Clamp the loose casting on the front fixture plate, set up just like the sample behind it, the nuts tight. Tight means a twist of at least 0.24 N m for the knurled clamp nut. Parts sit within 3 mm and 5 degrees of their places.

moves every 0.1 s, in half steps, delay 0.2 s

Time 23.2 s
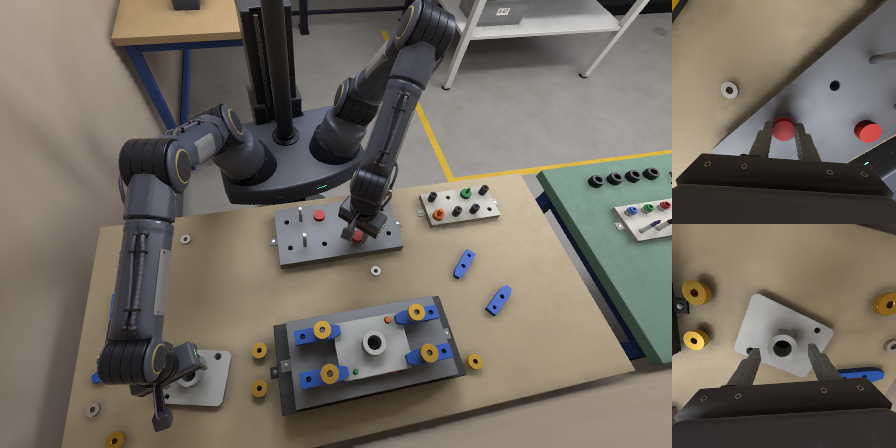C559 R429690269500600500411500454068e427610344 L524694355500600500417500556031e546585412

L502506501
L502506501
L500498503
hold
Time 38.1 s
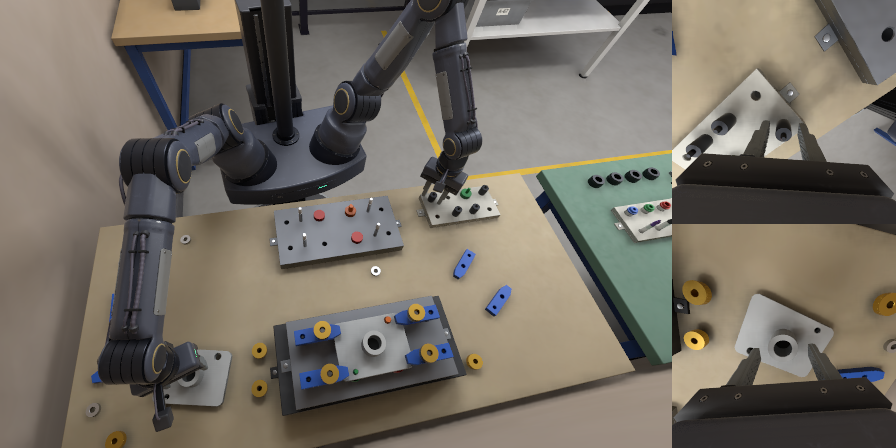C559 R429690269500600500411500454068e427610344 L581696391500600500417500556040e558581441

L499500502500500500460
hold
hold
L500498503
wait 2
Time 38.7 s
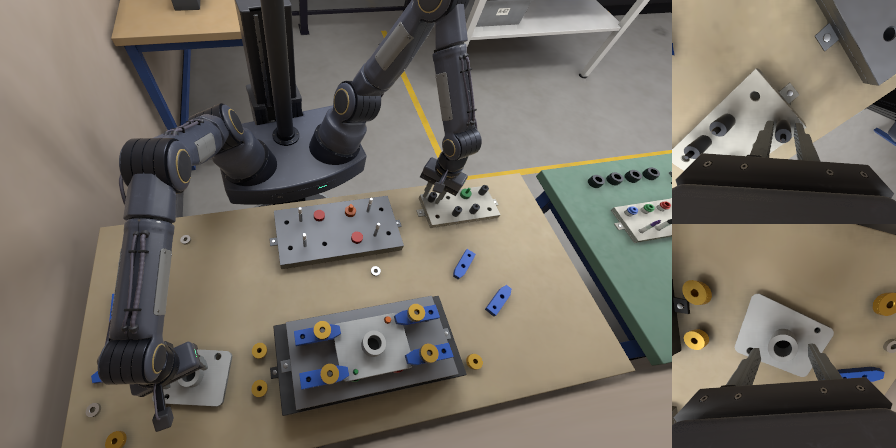C559 R429690269500600500411500454068e427610344 L581697391500600500417500556022e558581441

hold
hold
L499484502
L497466500
L484450497
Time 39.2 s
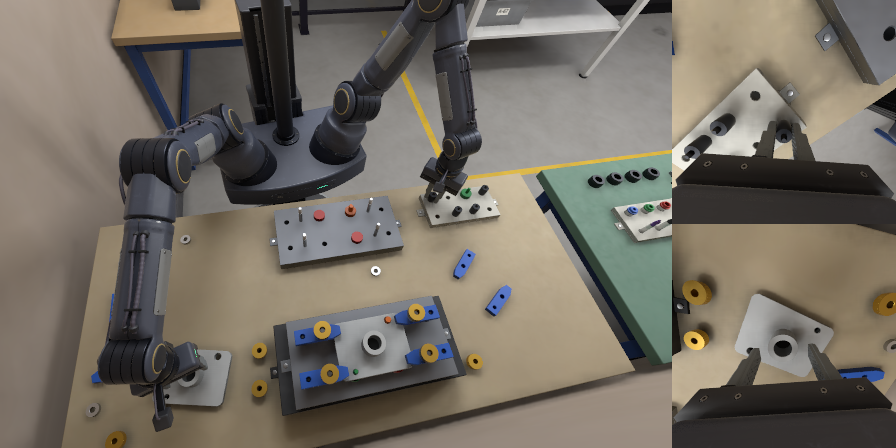C559 R429690269500600500411500454068e427610344 L581696391500600500417500556021e558581441

L468446492
L443454484
L421470479
L411484476
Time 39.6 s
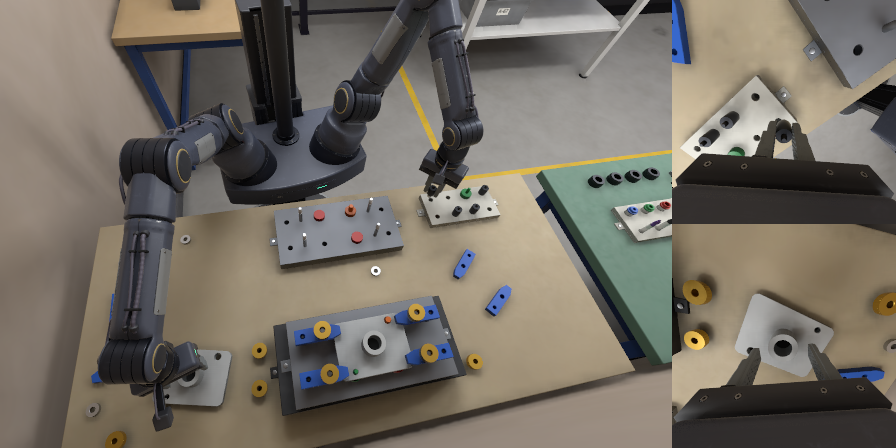C559 R429690269500600500411500454068e427610344 L577686390500600500417500556021e554579447

L409494475
L409502475
L415508477
L427514479
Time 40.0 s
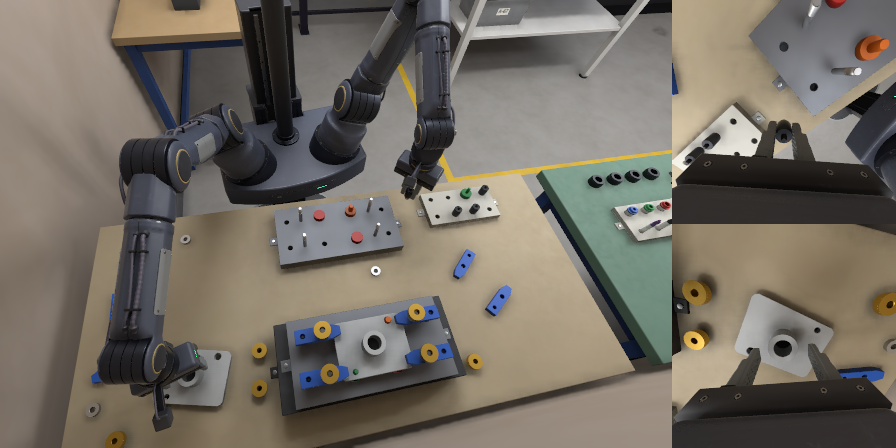C559 R429690269500600500411500454068e427610344 L560683385500600500417500556021e552579448

L443518484
L467522493
L487520500
L497512500
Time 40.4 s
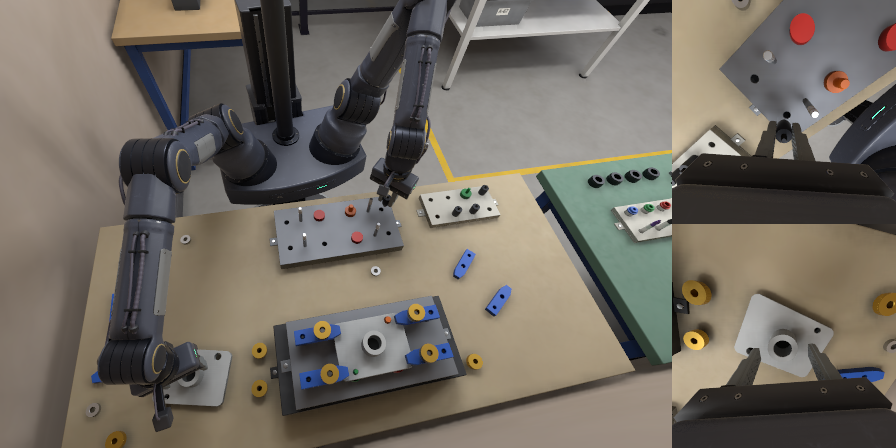C559 R429691269500600500411500454068e427610344 L543687380500600500417500556021e552579441

hold
L500498503
hold
hold
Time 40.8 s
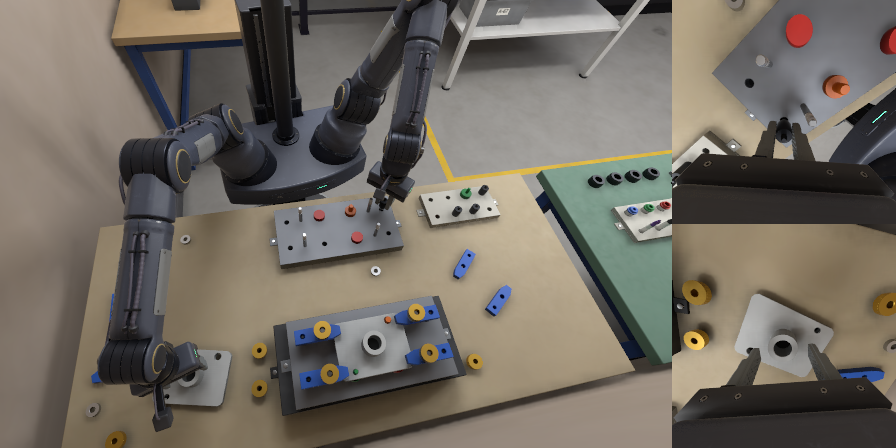C559 R429690269500600500411500454068e427610344 L542689380500600500417500556021e552579438

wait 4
L499502502
L499508502
L500510503
L502510501
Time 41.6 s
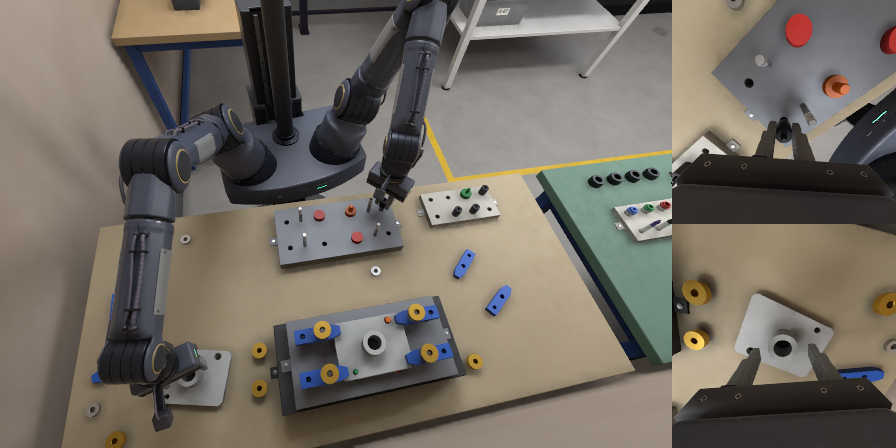C559 R429690269500600500411500454068e427610344 L542690380500600500417500556021e552579438

L502510501
L500510503
L500510503
L500510503
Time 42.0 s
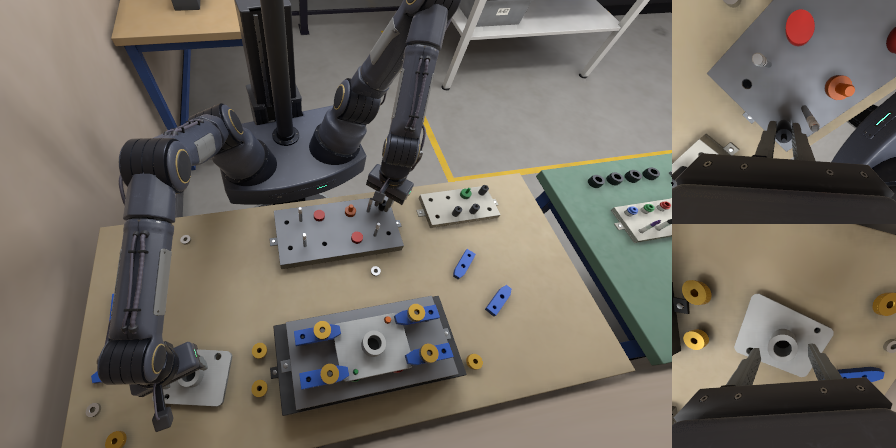C559 R429690269500600500411500454068e427610344 L542692380500600500417500556021e552579436

L500506503
L500502503
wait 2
L500498503
hold
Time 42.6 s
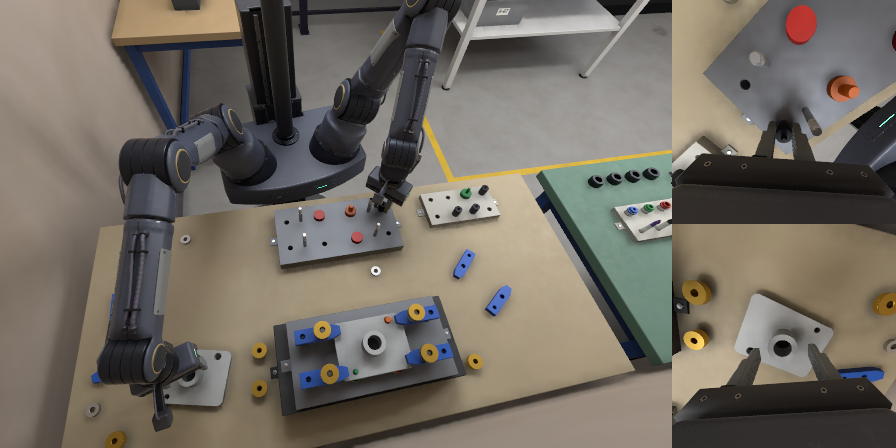C559 R429690269500600500411500454068e427610344 L542694380500600500417500556021e552580435

hold
hold
L500500503500500500513
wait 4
L500498500
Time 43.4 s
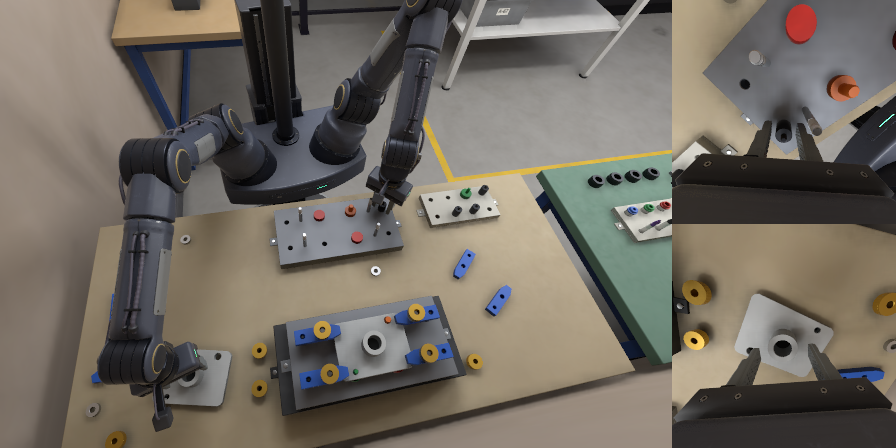C559 R429690269500600500411500454068e427610344 L542694380500600500417500556034e552580435

L500492500
L500478503
L505464504
L513454506
L532454511500500500514
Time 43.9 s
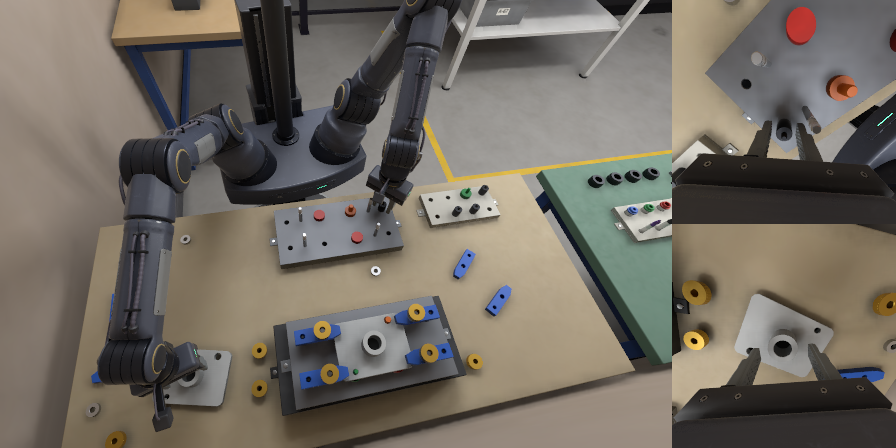C559 R429691269500600500411500454068e427610344 L542692380500600500417500556034e552579436

L564466519
L589482524
L599492527
L601496529
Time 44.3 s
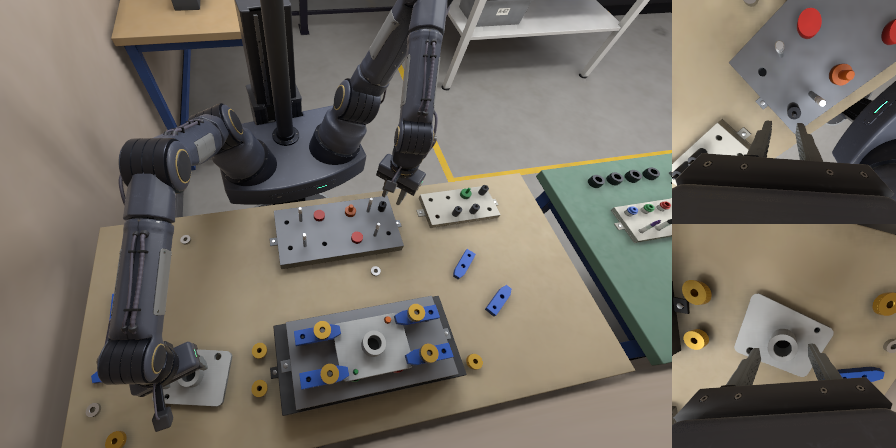C559 R429690269500600500411500454068e427610344 L550683382500600500417500556034e552578446

L599498527
L601500529
L599500527
L601500529
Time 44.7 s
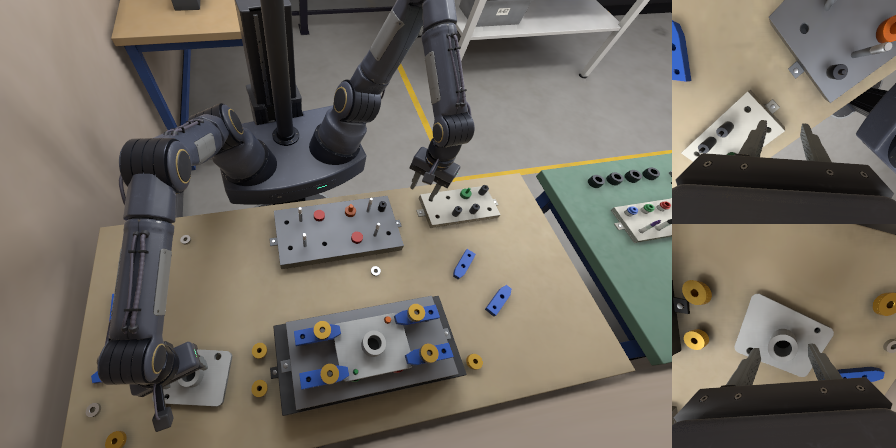C559 R429690269500600500411500454068e427610344 L572682388499600500417500556048e553579449

L601502529
L592506527
L580512522
L558518517
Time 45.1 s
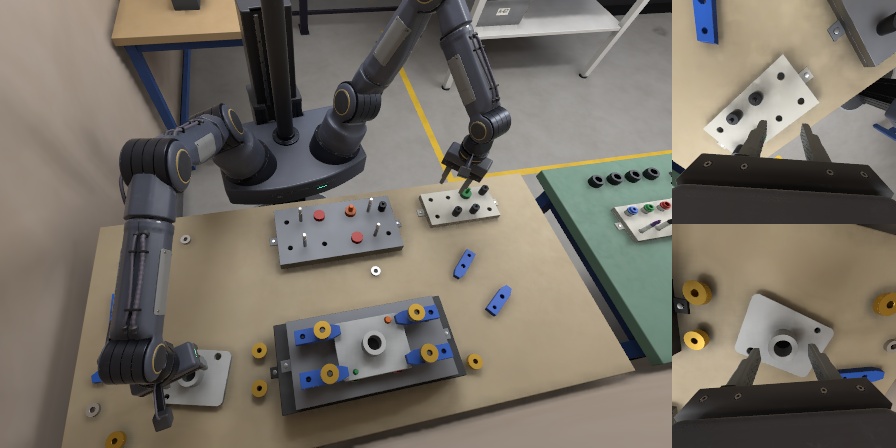C559 R429690269500600500411500454068e427610344 L594682393499600500417499556048e556580446

L537520512
L518518507
hold
hold
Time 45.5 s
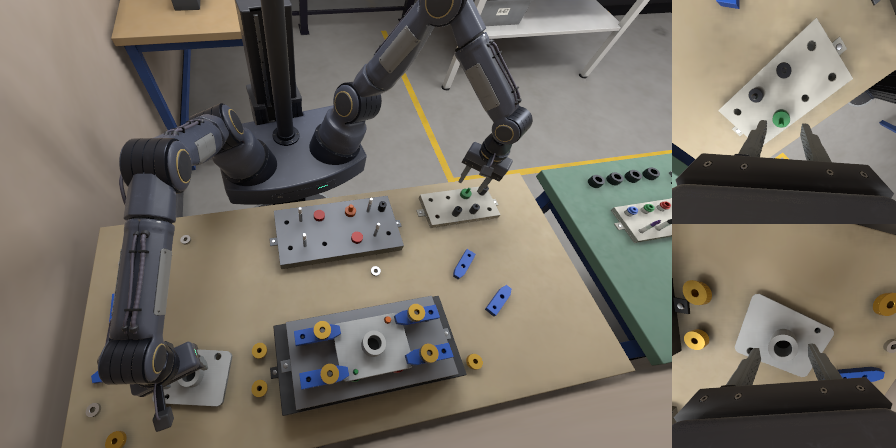C559 R429690269500600500411500454068e427610344 L608686397499600500417499556048e561583441

hold
hold
hold
L499512502
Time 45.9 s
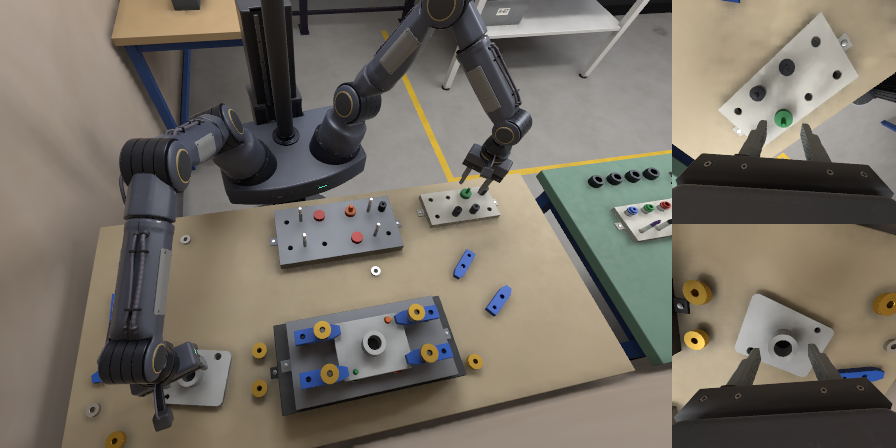C559 R429690269500600500411500454068e427610344 L609687397500600500417500556048e562583441

L500528503
L500534503
L499534502
L499530502
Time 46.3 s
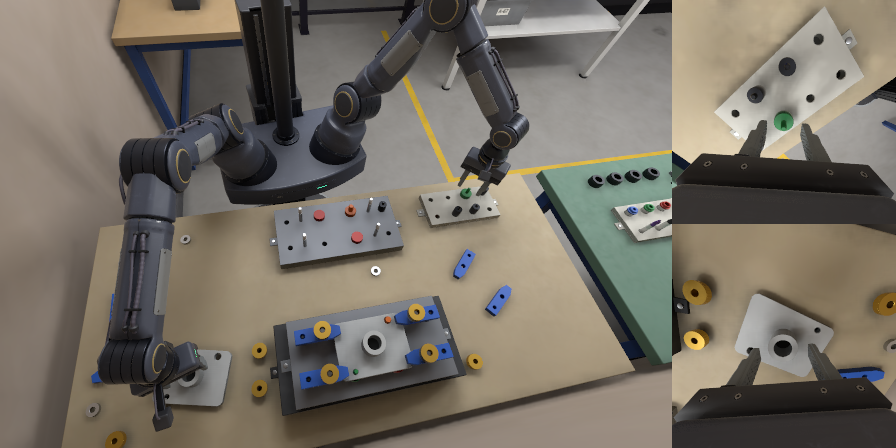C559 R429690269500600500411500454068e427610344 L609691397500600500417500556048e563584439

L497524503
L499512502
hold
hold
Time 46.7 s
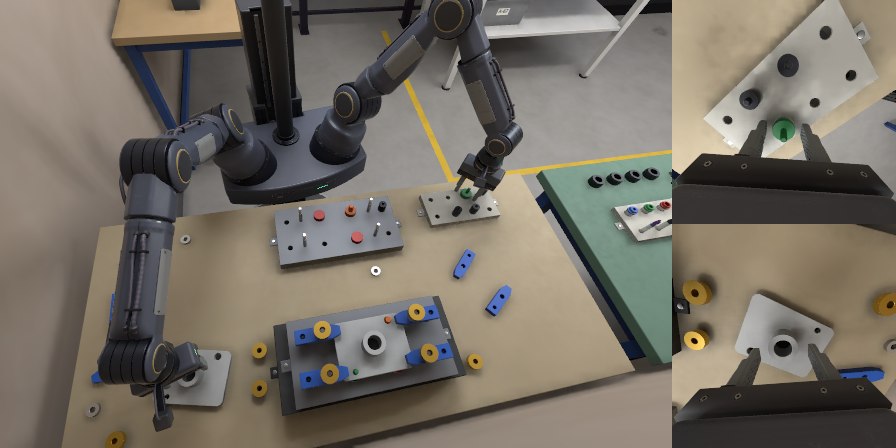C559 R429690269500600500411500454068e427610344 L609698397500600500417500556048e566586436

L499498502500500500460
L499498502500500500460
L499498502500500500460
hold
L499498502500500500460
hold
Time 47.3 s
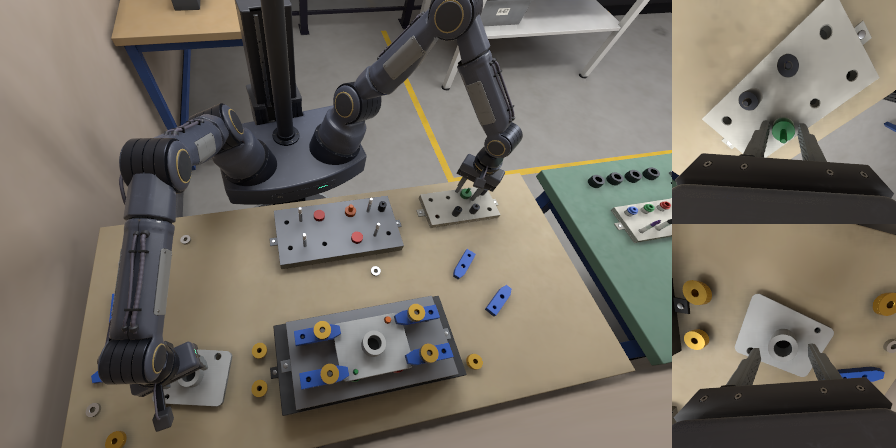C559 R429690269500600500411500454068e427610344 L609698397500600500417500556033e566586436

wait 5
L499482502
L497462500
L487438497
L472426490
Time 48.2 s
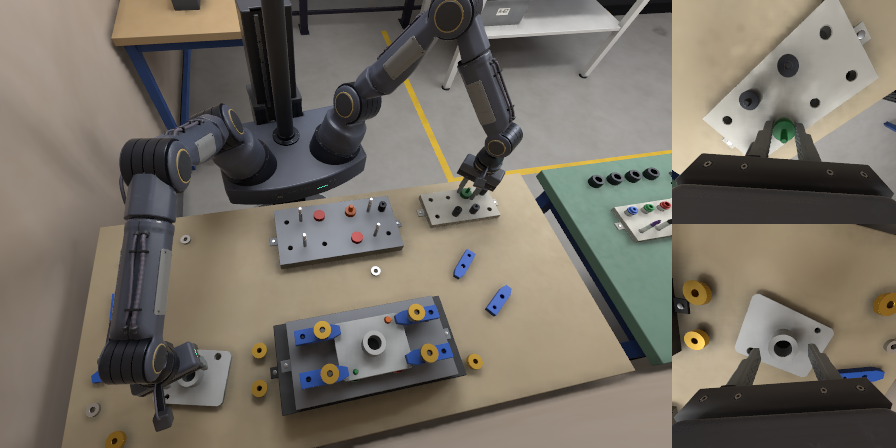C559 R429690269500600500411500454068e427610344 L609697397500600500417500556031e565586437

L445434478
L423450468
L411470463
L405484461
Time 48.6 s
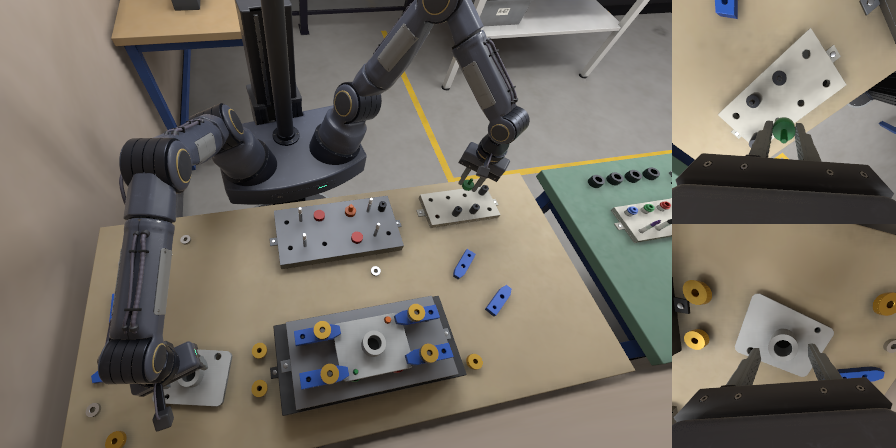C559 R429690269500600500411500454068e427610344 L603683394500600500417500556031e559582444

L405492461
L404492462
L402494461
L405494461
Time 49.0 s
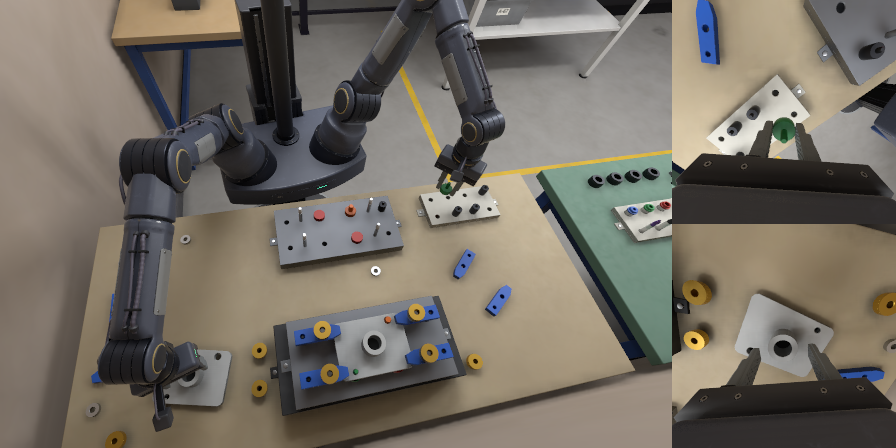C559 R429690269500600500411500454068e427610344 L583679386500600500417500556031e554579447

L405494461
L405494461
L405494461
L405494461
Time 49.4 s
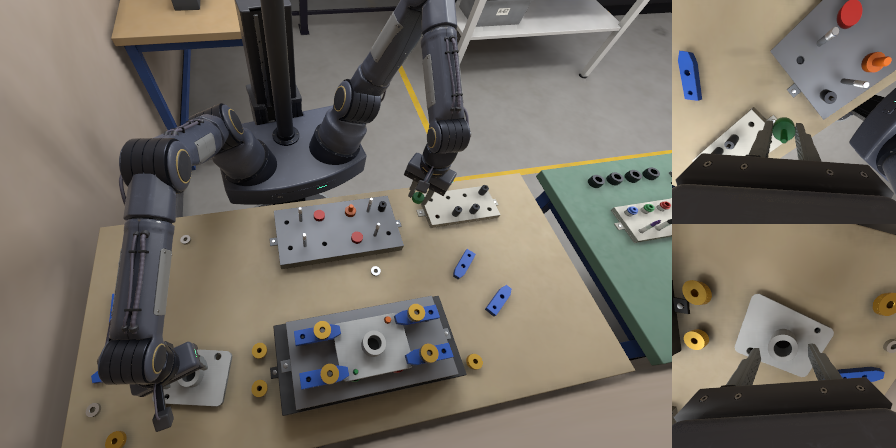C559 R429690269500600500411500454068e427610344 L561678377500600500417500556031e553579444

L404494460
L405492461
L405492461
L405494461
